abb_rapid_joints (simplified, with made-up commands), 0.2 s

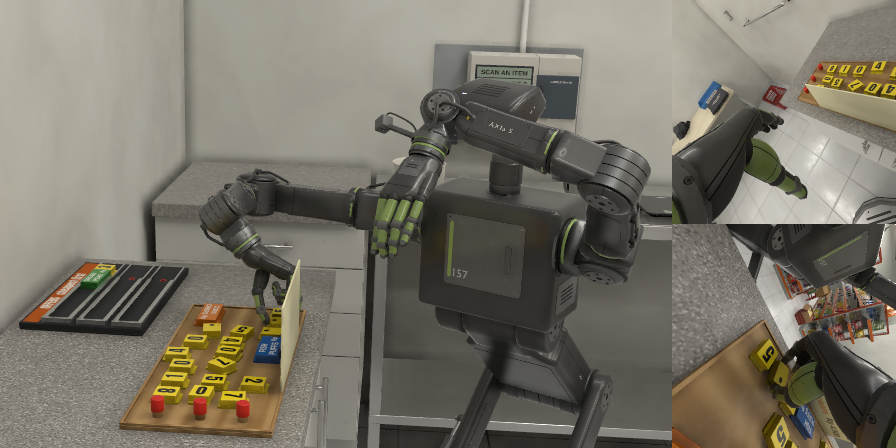R joints 98 74 -91 103 135 -85 -111, 384 -277 26, 29 27 -92, -68 73 0, 20, tips 15 23 124, 15 72 125, 7 43 74, -10 40 66, -21 39 60. L joints 128 16 -83 95 92 -97 79, 427 -8 238, 0 0 -100, -100 0 0, 96, tips 15 12 123, 21 -106 124, 4 -106 125, -13 -107 122, -28 -104 102. Torso joints 278. Base. Camera 1713 714 671, -81 -53 -27, -55 83 3
T_ROB_R: MoveAbsJ [97.8,74.3,-90.7,103.4,135.0,-85.2,-110.8], v10, fine, tool0;
T_ROB_R: g_MoveTo 19.9;
T_ROB_R: Set_thumb [15.4,22.6,124.3];
T_ROB_R: Set_index [15.2,71.8,125.2];
T_ROB_R: Set_middle [6.6,43.1,74.0];
T_ROB_R: Set_ring [-9.7,40.3,65.9];
T_ROB_R: Set_little [-21.4,39.3,59.6];
T_ROB_L: MoveAbsJ [127.9,16.3,-82.9,95.0,91.6,-97.2,78.9], v10, fine, tool0;
T_ROB_L: g_MoveTo 96.0;
T_ROB_L: Set_thumb [15.1,12.0,123.1];
T_ROB_L: Set_index [21.1,-105.7,124.2];
T_ROB_L: Set_middle [4.0,-106.2,125.3];
T_ROB_L: Set_ring [-12.5,-106.9,121.5];
T_ROB_L: Set_little [-28.1,-104.4,102.2];
Set_torso [277.6];
Set_base [0.0,0.0,0.0];

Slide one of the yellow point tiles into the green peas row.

T_ROB_R: MoveAbsJ [98.0,74.2,-90.5,103.4,135.1,-85.2,-110.4], v10, fine, tool0;
T_ROB_R: g_MoveTo 17.5;
T_ROB_R: Set_thumb [15.4,23.6,124.3];
T_ROB_R: Set_index [15.2,70.8,125.1];
T_ROB_R: Set_middle [6.6,43.4,73.2];
T_ROB_R: Set_little [-21.3,39.4,59.6];
Set_base [0.1,0.1,0.0];
